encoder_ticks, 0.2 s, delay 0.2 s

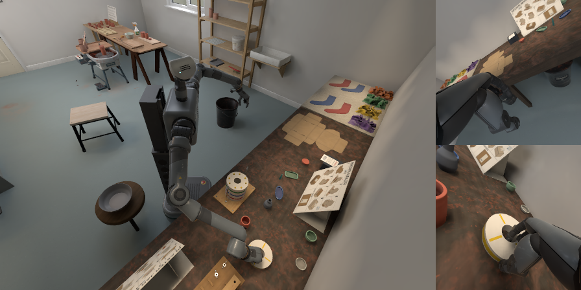R joints -8 71 -13 72 94 -29 -25, 437 -651 756, 1 1 -100, 100 -7 1, 22, tips 15 19 123, 26 72 125, 6 44 69, -13 40 60. L joints 13 94 -32 86 127 -39 -47, 518 539 907, 3 -4 -100, -90 44 -5, 31, tips 16 -14 123, 26 -78 125, 6 -44 75, -13 -40 66. Torso joints 680. Base. Camera 208 -891 1859, 4 69 -72, 100 -2 4
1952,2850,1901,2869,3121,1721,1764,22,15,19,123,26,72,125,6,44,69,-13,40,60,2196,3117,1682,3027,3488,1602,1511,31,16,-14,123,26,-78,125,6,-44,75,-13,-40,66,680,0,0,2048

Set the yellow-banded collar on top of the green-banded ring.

1925,2883,1917,2905,3131,1717,1782,6,19,46,116,24,44,115,6,44,65,-13,41,57,2195,3114,1682,3024,3489,1602,1507,31,16,-13,123,26,-79,125,6,-44,74,-13,-40,66,682,0,0,2048
